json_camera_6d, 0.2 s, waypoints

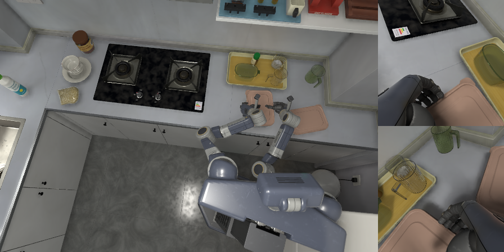R 501 -127 1374, -56 -28 78, 83 -21 52, 62, tips 15 9 124, 21 85 125, 5 86 126, -13 85 121, -27 85 110. L 386 -127 1377, 59 -25 76, 81 16 -57, 62, tips 15 -8 125, 21 -85 125, 4 -86 126, -12 -86 122, -28 -88 109. Base. Camera 1422, -3 -30 -95
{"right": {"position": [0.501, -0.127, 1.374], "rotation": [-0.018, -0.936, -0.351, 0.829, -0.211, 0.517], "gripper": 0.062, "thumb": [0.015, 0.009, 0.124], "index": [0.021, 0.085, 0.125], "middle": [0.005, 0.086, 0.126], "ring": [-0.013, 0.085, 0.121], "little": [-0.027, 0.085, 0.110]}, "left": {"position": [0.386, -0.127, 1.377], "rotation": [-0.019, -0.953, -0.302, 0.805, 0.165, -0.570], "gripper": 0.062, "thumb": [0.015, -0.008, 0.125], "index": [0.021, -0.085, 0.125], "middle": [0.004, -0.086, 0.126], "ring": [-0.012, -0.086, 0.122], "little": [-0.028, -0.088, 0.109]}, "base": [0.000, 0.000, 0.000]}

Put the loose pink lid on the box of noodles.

{"right": {"position": [0.495, -0.127, 1.384], "rotation": [-0.031, -0.953, -0.301, 0.824, -0.195, 0.532], "gripper": 0.047, "thumb": [0.015, 0.008, 0.125], "index": [0.021, 0.086, 0.125], "middle": [0.005, 0.075, 0.124], "ring": [-0.013, 0.086, 0.121], "little": [-0.027, 0.089, 0.109]}, "left": {"position": [0.390, -0.125, 1.386], "rotation": [-0.032, -0.966, -0.258, 0.791, 0.133, -0.597], "gripper": 0.047, "thumb": [0.015, -0.009, 0.125], "index": [0.021, -0.084, 0.125], "middle": [0.005, -0.075, 0.124], "ring": [-0.012, -0.085, 0.122], "little": [-0.027, -0.088, 0.109]}, "base": [0.000, 0.000, 0.000]}
